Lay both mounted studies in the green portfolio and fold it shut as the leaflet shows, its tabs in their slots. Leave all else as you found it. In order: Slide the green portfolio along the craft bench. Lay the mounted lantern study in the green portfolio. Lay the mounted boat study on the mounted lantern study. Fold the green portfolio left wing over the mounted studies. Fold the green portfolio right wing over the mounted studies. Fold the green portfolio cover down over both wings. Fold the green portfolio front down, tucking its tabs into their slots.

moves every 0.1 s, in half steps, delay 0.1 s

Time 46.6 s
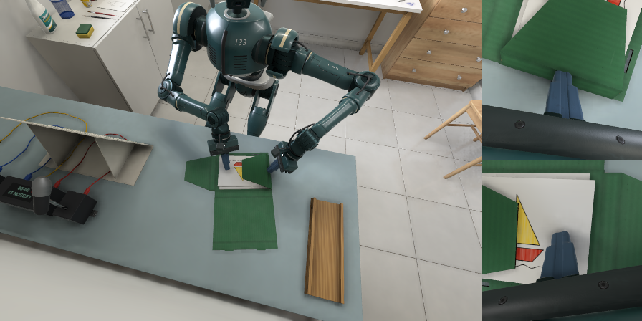C560 R487694352513587452404499472000e425664427 L529695352453588494487500599000e609633404

hold
hold
L492508499
L494496498
L490484495500500504500
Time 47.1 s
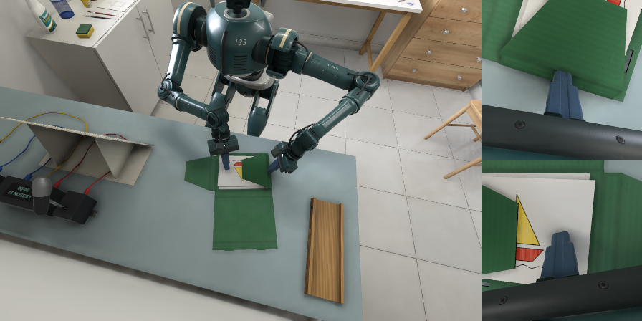C560 R487694352513587453404499472000e425664427 L529695352454588494487500599000e609633404

L483480493499496508500
L469488489500492506500
R500534502 L453496484500492504500e476486470
Re508514505 L445504480500494502500e469480459
L450508478500494500500
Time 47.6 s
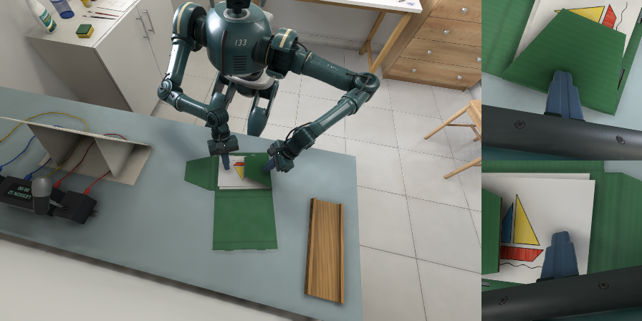C560 R487694352514587453404500472000e425664427 L522691350451587492483500599000e607632400

L454510478500492500500
L459510483500492500500
L469510485
L483510489
L495516492
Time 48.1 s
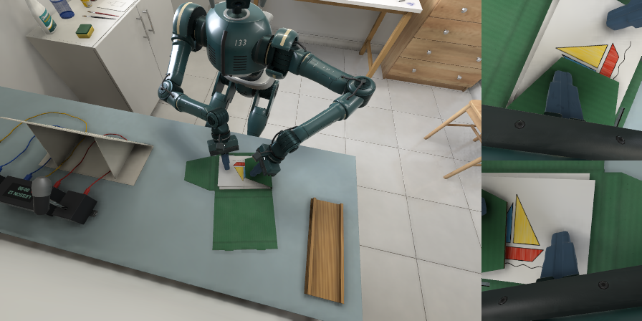C560 R487694352514587453404500472000e425665427 L511692345452587489478500598000e599628391

L502520496
L504518498
hold
hold
R492502501512502501500 L504528498
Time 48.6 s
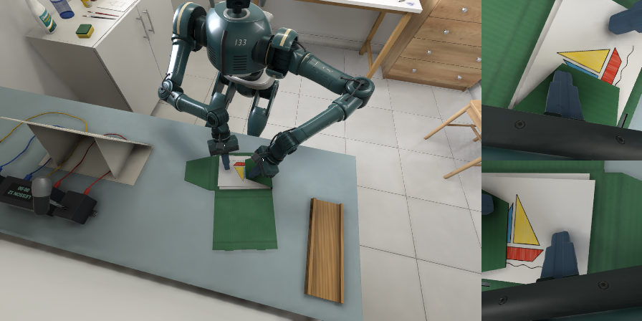C560 R487694352514587453404500472000e425665427 L510693345451586488478501598000e598629391

R476474502518504501500 L504536498
R444462499524506504500 L504538498
R414474497530510506500
R394494495534512507500
R388506497536512507500
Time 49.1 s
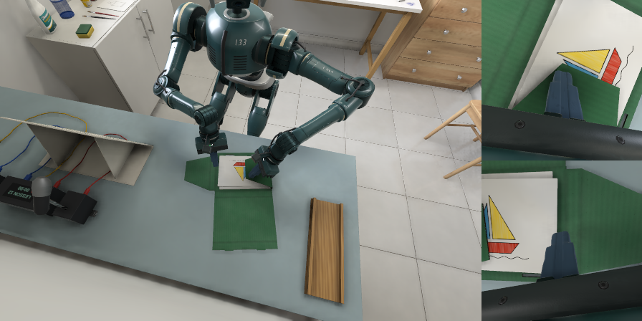C560 R473687353508595470403501478000e423658425 L510693345450585488478501598000e598629391

R386510497536512507500
R386510497534512507500
R392514497532510507500
R404520496530510506500
R442534497520506504500
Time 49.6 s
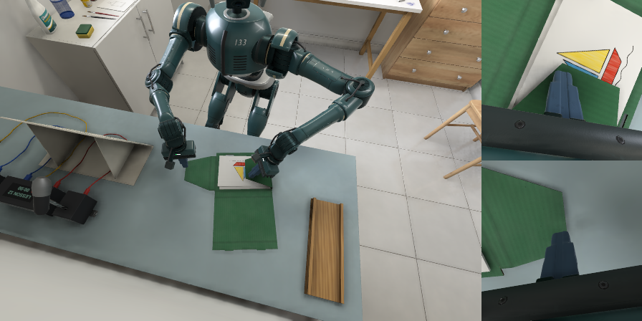C560 R443690353501600499401501488000e418649423 L510693345450585488478501598000e598629391

R478546496508502503500
R494544496
R498530496
hold
hold
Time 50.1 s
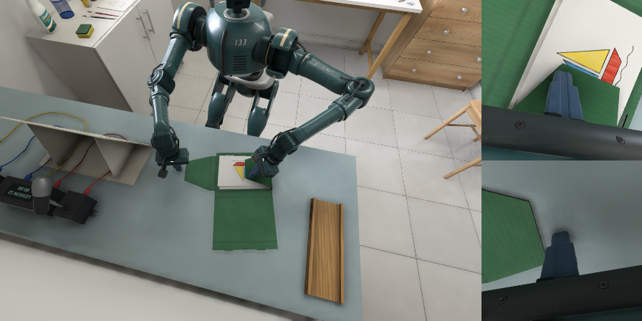C560 R438697353500600505400500490000e421649423 L510693345449585488478501598000e598629391

R508508495 L504540498
R517504493 L504542498
R523504494
R520502496
R512502495
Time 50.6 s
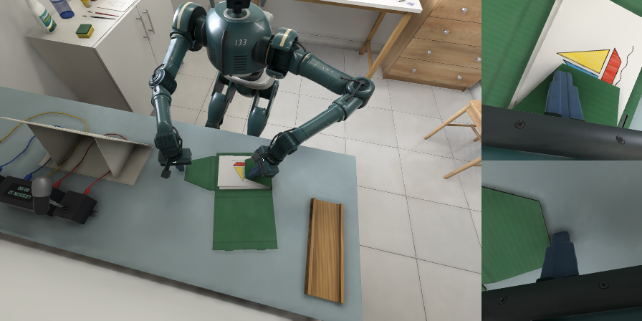C560 R441697353499600505400500490000e422649422 L510693345449585488478501598000e598629391

R508500495
R506496496
R508492497
R508488497
R508484495498500498500
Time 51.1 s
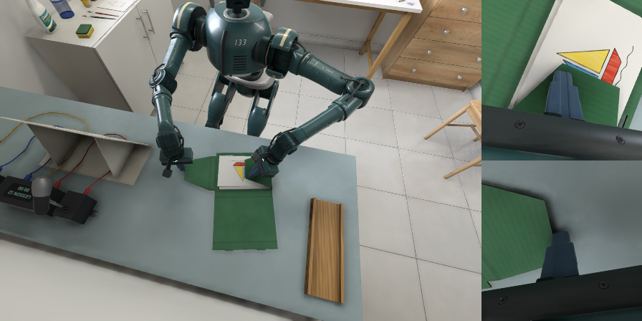C560 R442695353499600505400499491000e423648422 L510693345449585488478501598000e598629391

R510482495486502497500e471522516
R510482495470504496500
R512482497462506495500 L506542498
R516480497462506495500
R518478497464508497500
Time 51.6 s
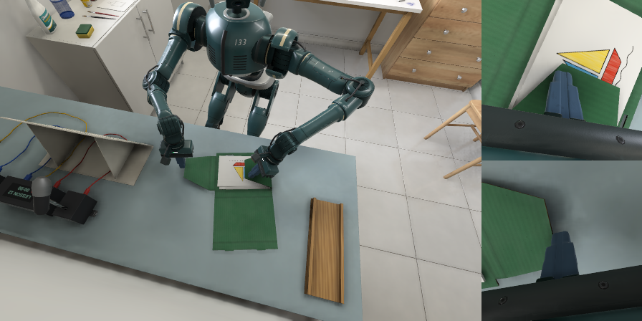C560 R443689353500599483400499495000e413654426 L510693345449585488478501598000e598629391

R520480496464508497500
R522480496464506497500
R526480496468502497500
R528478496473500506500
R533478495481498517500
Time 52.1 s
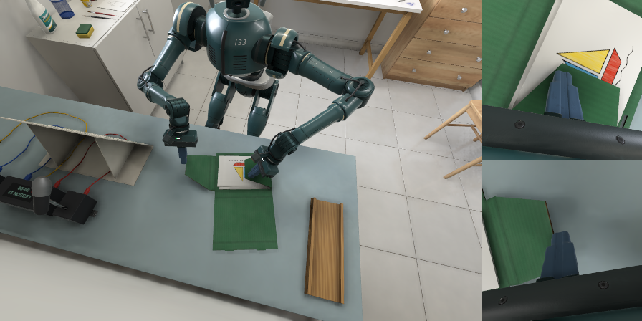C560 R446682353498588453400498501000e404660433 L510693345449585488478501598000e598629391

R539476495486498523500
R546478496490496523500e526470474
R553484494494494520500e528460472
R557492495499494512500e532472476
R557502495502492494500e527494486
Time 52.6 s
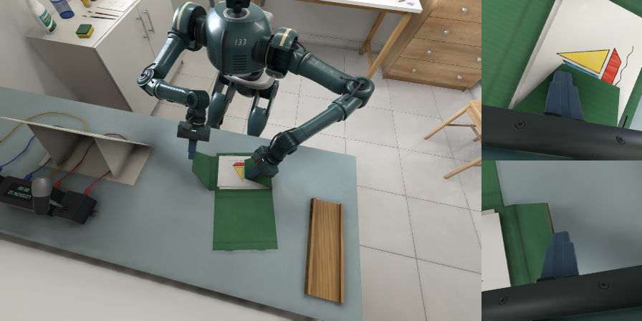C560 R455674353481580443403477501000e408653429 L509693345449585487478501598000e598629391

R555514494504488476500
R535520495503478466500
R514528497501466460500
R504542498499458462500
R506556500497454466500
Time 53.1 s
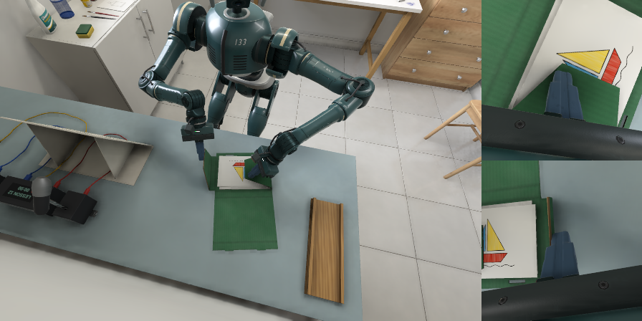C560 R464676353512581443402502481000e407657430 L509693345449585488478501598000e598629391

R510568499494456471500
R512556499490460477500
R518552499487464483500
R518546499487470489500
R510538499492482495500
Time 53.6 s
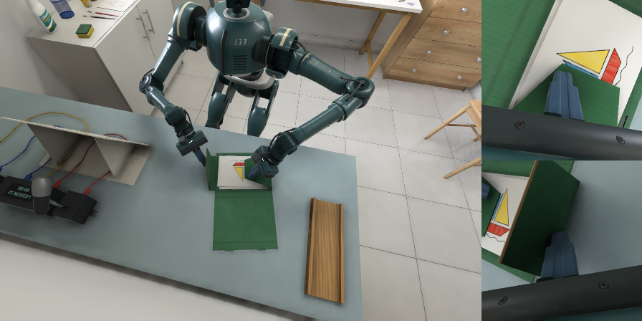C560 R467690353549570448417518446000e400670442 L509693345449585488478501598000e598629391

R504532498
R508522497502498500500
R514512497
R518500497
R516492497
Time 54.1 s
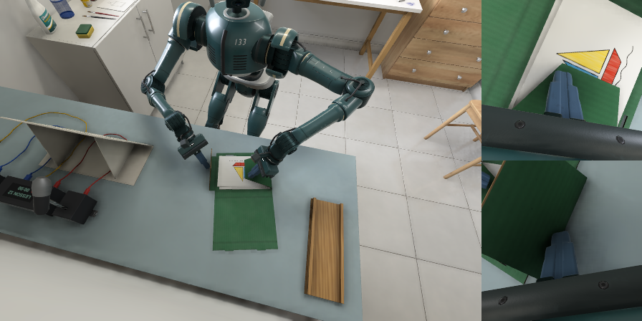C560 R468694354553568448421517442000e400673444 L509693345449585488478501598000e598629391

R516488497 L508542499
R520488498
R518490497
hold
hold
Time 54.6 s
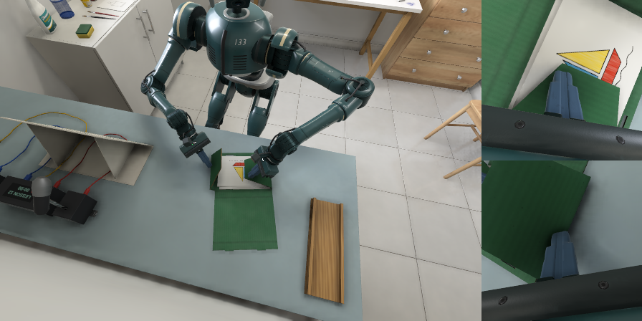C560 R470691354552569449420517442000e401672442 L509693345449585488478501598000e598629391

hold
hold
R518500497
R528500496 L508544499
R532504497
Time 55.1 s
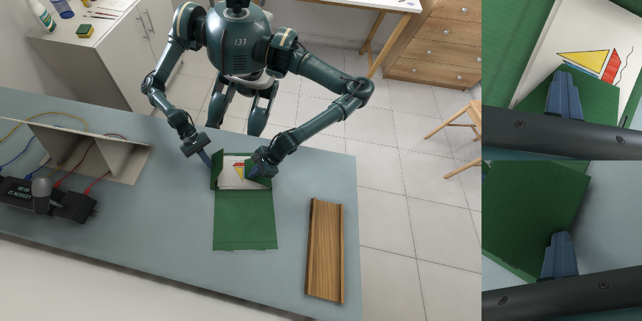C560 R471690354552568449420517442000e401672442 L509693345449585488478501598000e598629391

R528510496
R522518496
R518520495
R512512497506502502500
R506502496509506507500
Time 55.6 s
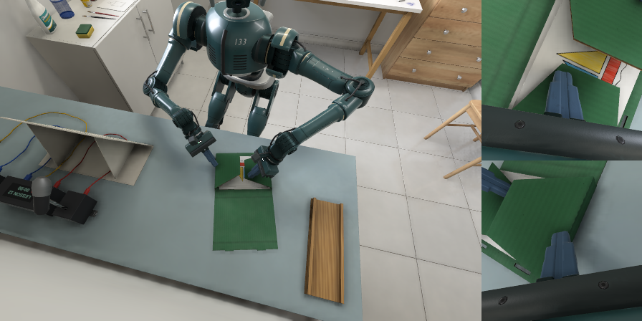C560 R476689354553567448421517441000e404672440 L509693345449585487478501598000e598629391

R514494495513512511500
R528490496513514513500
R538490497515516513500
R543492495517518513500
R545494496517518513500
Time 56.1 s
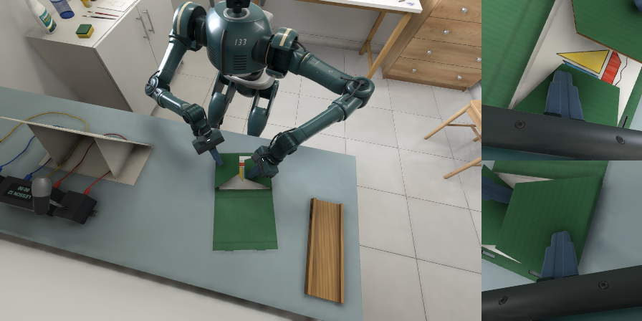C560 R482687354540578451413515452000e409667434 L509693345449585488478501598000e598629391

R542498497515518513500
R538506497511514511500
R530514496509510509500
R518520497
R510520497
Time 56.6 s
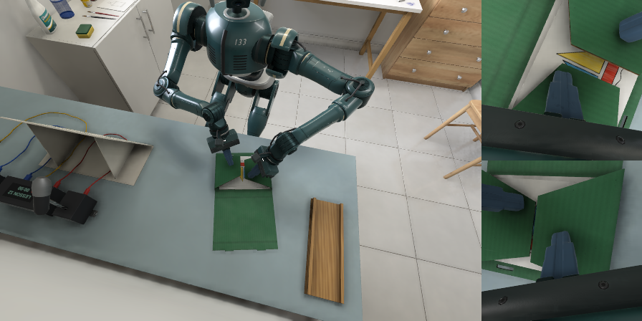C560 R492687354526586456407511465000e422661426 L509693345449585488478501598000e598629391

R504522496
R504518496500500500515
R508512499
R516506501502500500530
R518504501
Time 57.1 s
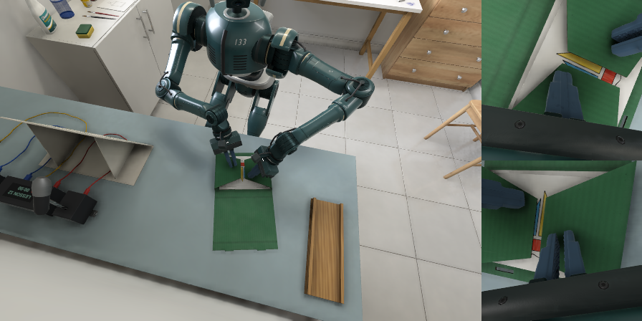C560 R494690355526586456407510465013e424662426 L509693345449585488478501598000e598629391

R516504501502500500528
R514504501
R514504499500500500524
R516504499
R518504501500500502510
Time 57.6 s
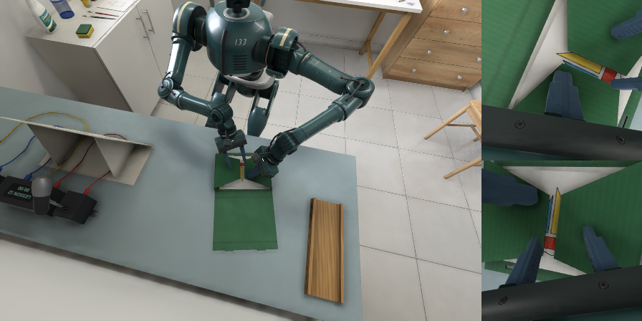C560 R498690356526586456407510465058e426662425 L509693344449585487478501598000e598629391

R524504502497500510500
R530506502495500518500
R522514500495500514500
R508520497500500504507
R496520494502500500500
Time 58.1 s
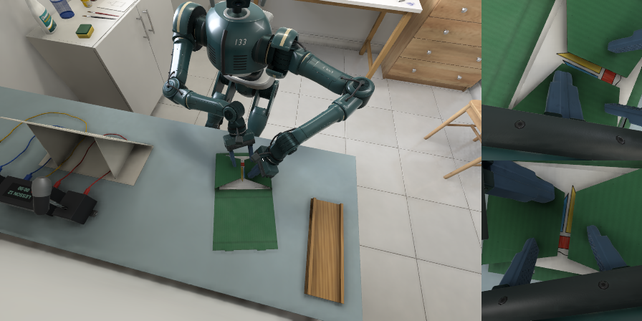C560 R503691357517586453406500465067e432660423 L509693344449585487478501598000e598629391

R493516493
hold
hold
R493524493 L528516498
R495532494 L545490494505494492500
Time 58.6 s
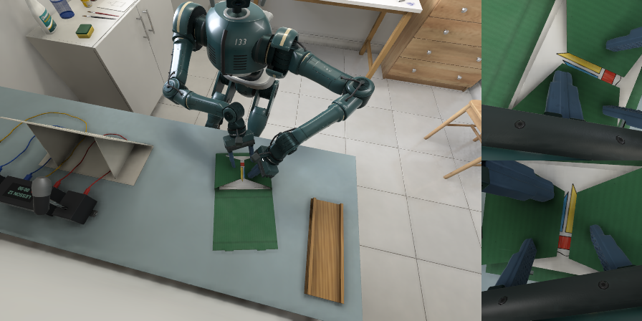C560 R503692357518586453406500465070e432660424 L510693344449585488478501598000e598629391

R490534495 L552474472507478493500
L544464447504462496500
L538476433506450495500
L532486430506448495500
L532492430506446495500
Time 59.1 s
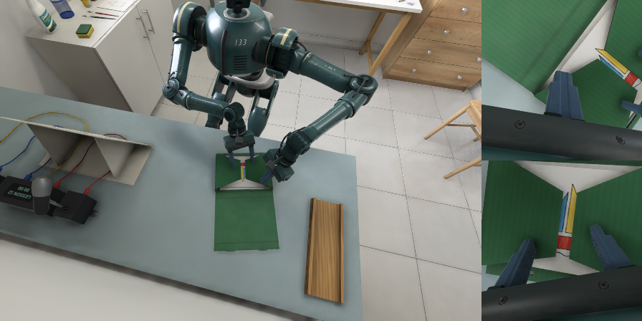C560 R504692357518586452406500465071e432660424 L521687334459589478450498587000e601628393

L534494432506446495500
L533492434506446495500
L533492434506448495500e472480478
L535492437504448494500e468480475
L537492441504446494500e468480477
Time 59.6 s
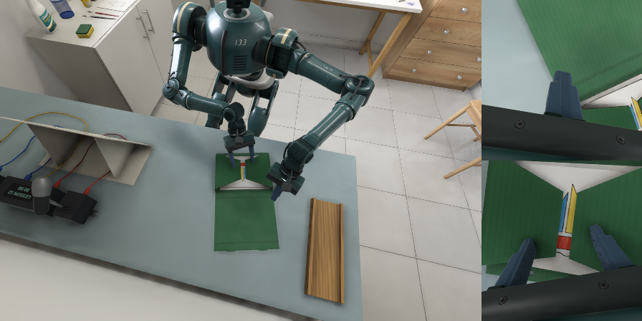C560 R504692357518586452406500465071e432661424 L530684316477592468415497552000e595624388

L537494445506446495500e464484475
L534494449506450495500
L521498468504470496500
hold
L500504496500498498500
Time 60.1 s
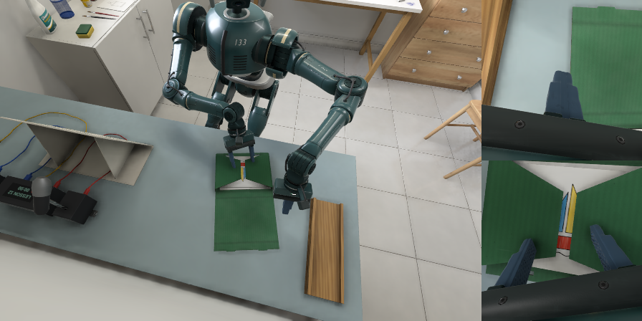C560 R504692357518586452406500465071e432660424 L538682305494594466401499516000e586621382

hold
L500504496500500500500
L502508498504500500500
R490538495 L502528496520498498500
R490542495 L502550496539496495500
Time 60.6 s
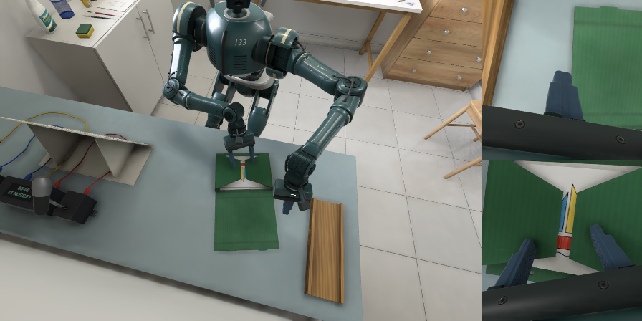C560 R504692357518586452407500465071e432660424 L538682305495595468401500515000e586621382

L500562496549494494500
L500560498546494496500
L498552498532496497500
L500546498518496497500
L500536496
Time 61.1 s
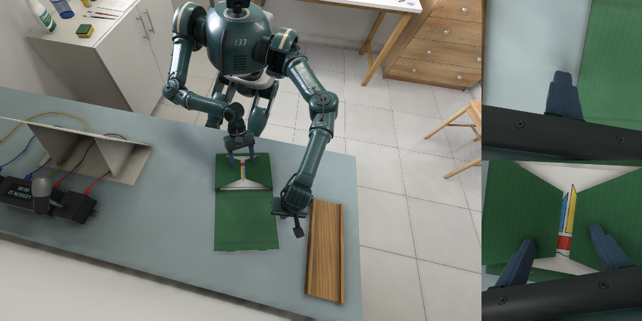C560 R504692357519585451407500465071e432661424 L539696304500600503401500510000e565628372

L502524496
L502514496
hold
hold
R492544495 L494510498502498500500
L488506497502496500500
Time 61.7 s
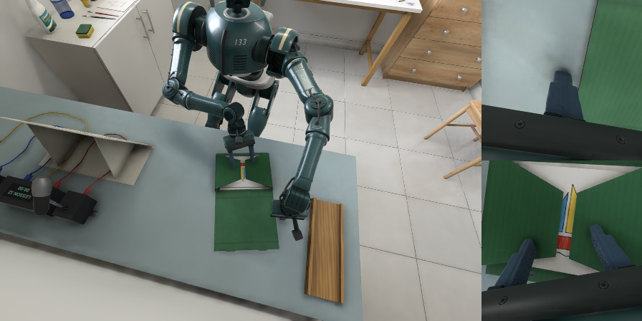C560 R504692357519585451407500465071e432661424 L539698304500600505400500509000e562630371

L482504499
L480504498
L484504497
L490502495498500500500
L495498494492500499500
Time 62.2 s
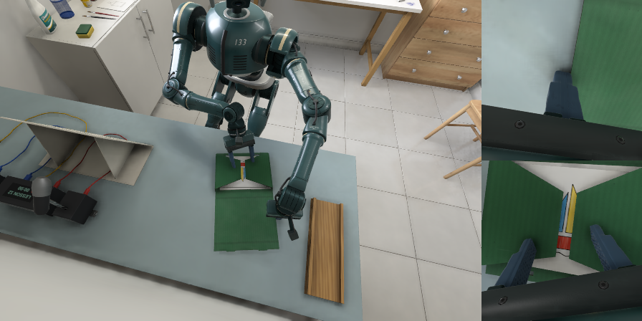C560 R504692357519585451407500465071e432661424 L535698305500600505400500508000e560630371

L495494494484500501500
L495492494470500504500
L495492494457500505500
R492544497 L494494496451500506500
L494494496449500506500
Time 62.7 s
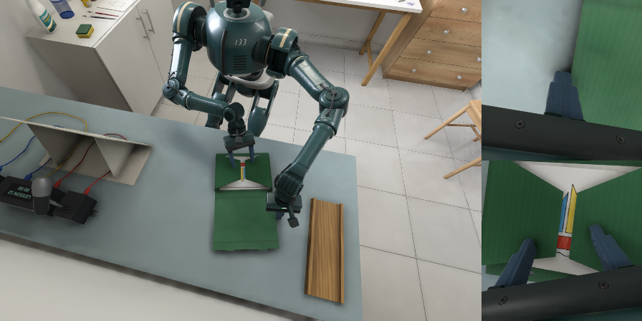C560 R504692357518585451406500465070e432661424 L535696304500598479400501507000e573626375

L494496496449500506500
L494496498451500506500
L494496498449494508500
L498496498453486512500
L498496500468482528500
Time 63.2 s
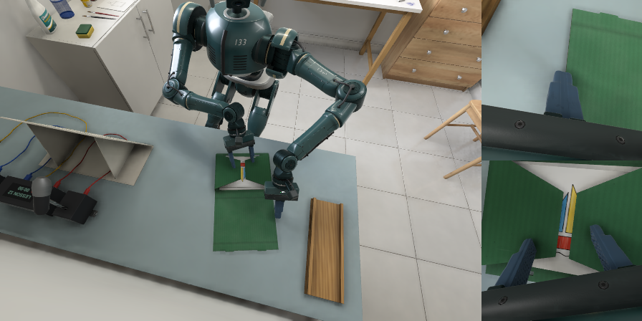C560 R504692357518585451406500465070e432661424 L534694305497577437400498503000e588626383

L500494500483482543500
L500492502494496548500
L498490504499512542500
L498482506501524532500
L497478510502532520500
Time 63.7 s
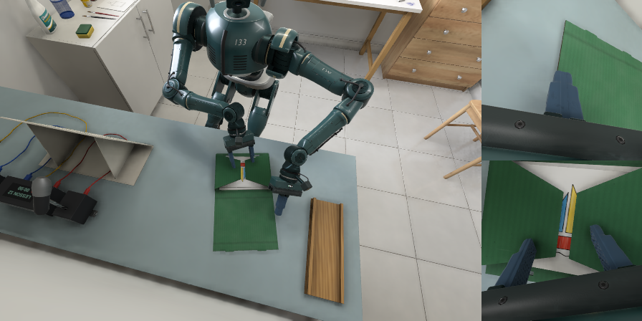C560 R504692357518585451406500465070e432661424 L533691306473565428407463501000e599631391

L497472514500536504500
L499470518499540488500
L496472520494548477500
L498478522490554473500
L500480524486556471500
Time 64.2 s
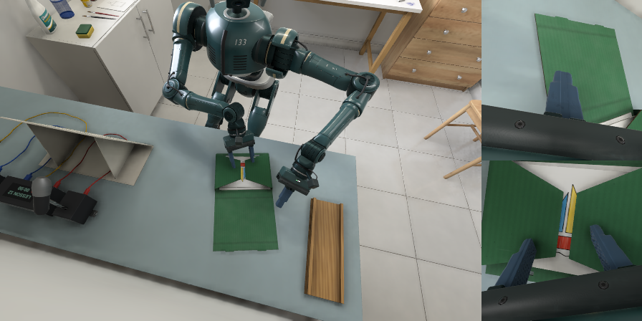C560 R504692357518585451406500465070e432661424 L532682311452565441412468536000e605630398

L500480530480560470500
L499482534476560476500
L499486534475558482500
L499490534479556490500
L497494536482554495515
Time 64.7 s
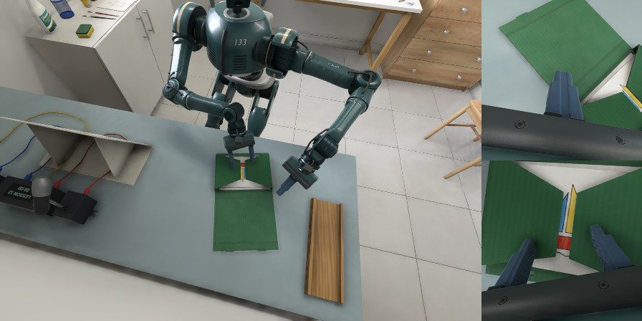C560 R504692357518585451406500465070e432661424 L532676320439566457440497580000e609631404

R492544497502498500500 L497500534498546496500
R492544499492498497500 L500504530521536494530
R492544499488498495500 L498506522535530491500
R492544497488498495500 L499510518539528489500
R492544497494498498500 L497510512529520492500e467478461
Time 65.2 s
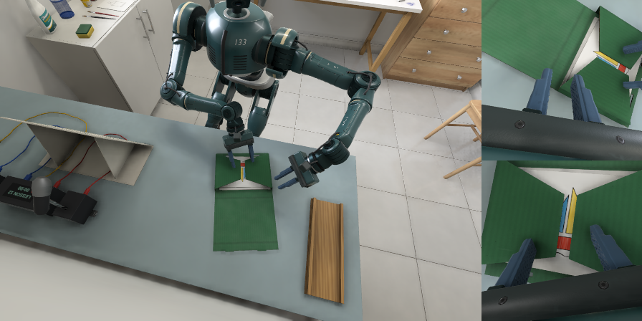C560 R503692357522578442406500465070e428663426 L532675329431572489472488595030e607631401

L498508502514508497500
L500504496504502498500
hold
L500504496500500500470
L501512484505488492500
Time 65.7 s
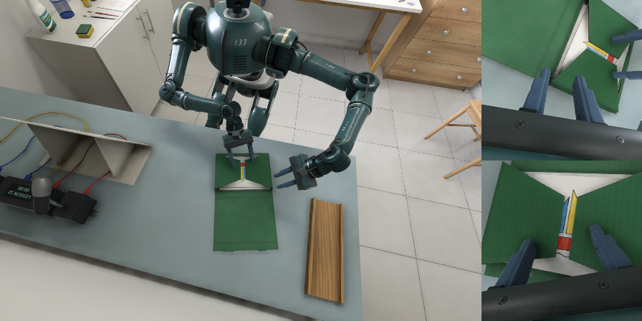C560 R503692357523575438406500465070e426665427 L532676330433574501478480595030e603628396

L503524464514470481500
L504530450518458475500
L508530450518454473500
L510530453518454473500
L510530455520454474500
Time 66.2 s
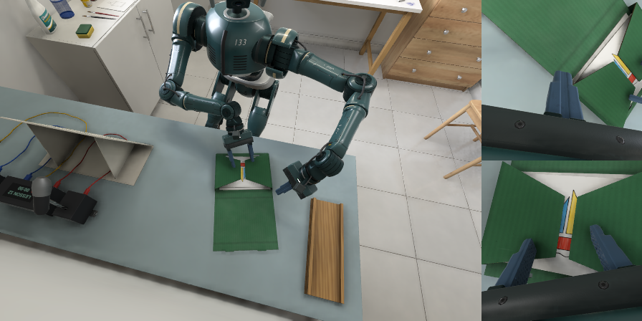C560 R503692357523575438406500465070e426665427 L533681321449586493446475581000e598625391

L510530457520454472500
L509528459518454471500
L509526463518454473500
L509526465518456473500
L511526467520456472500e429508462
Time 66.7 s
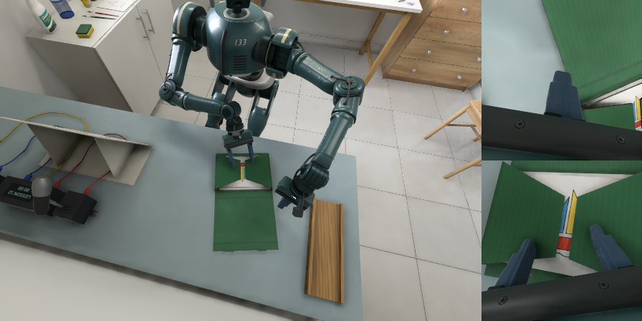C560 R503692357523575438406500465070e426665427 L536688311476597493413482546000e584620381

L509524469520454474500e425520462
L508530475518458475500
L506540478516466479500
L503542486509478487500
L501538492504490494500
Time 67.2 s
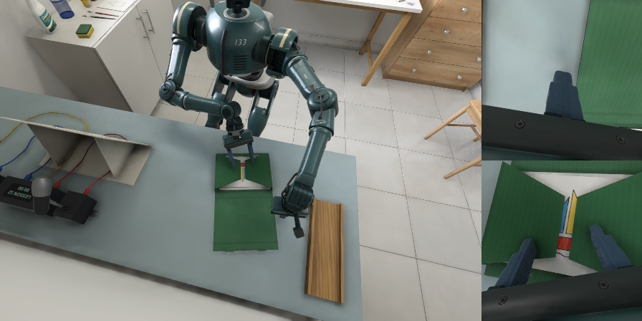C560 R503692357523575438406500465070e426665427 L538695305499600504401498510000e564625372

L494526496
L484514497
L480506496
L482504497
L486504495
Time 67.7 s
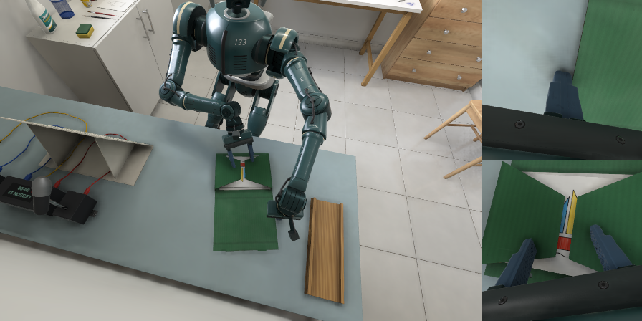C560 R503692357523575438406500465070e426665427 L535699304500600505400500508000e559628370

L488504495
hold
hold
L490504497
L488502497
L488500495498502502500
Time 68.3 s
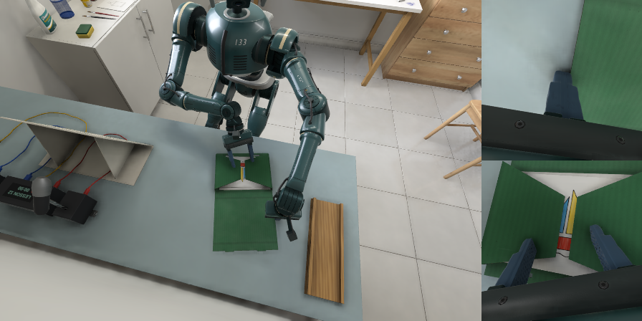C560 R503692357523575438406500465070e426665427 L535699304501600505400501507000e557628370

L488496495492502501500
L488494497484502503500
L490494497471502506500e569478518
L490494495459502507500e584476529
L490494495451502506500e584484533
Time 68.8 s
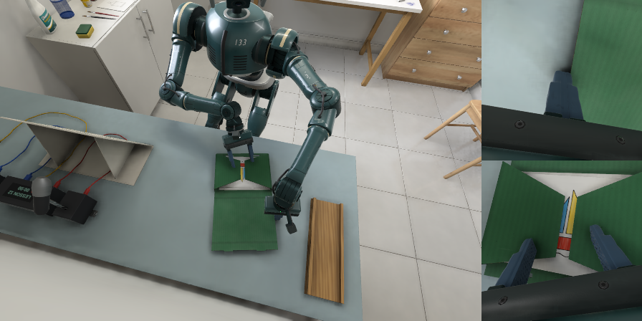C560 R503692357523575438406500466070e426665427 L534697304501599488400502508000e566624372

L490494495449502506500e577500534
L488494497449502508500e570512534
L488492497449500508500e560522531
L488492499449494510500
L486492499453488516500
